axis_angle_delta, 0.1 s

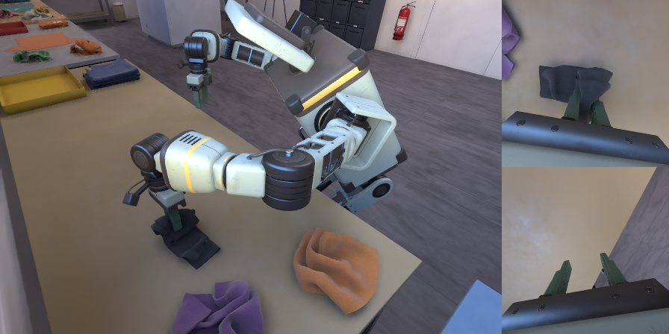R 469 -200 134, 1 0 -100, -45 -89 -1, 54. L 569 347 55, -8 14 -99, 51 -85 -16, 18. Base. Camera 461 872 626, -14 -78 -61, -98 17 0

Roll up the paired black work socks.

right position: 0.0 0.0 0.0
left position: -0.2 0.3 0.5; rotation: -0.87 -0.49 -0.03 8.6; gripper: 1.6
base: 0.0 0.0 0.0
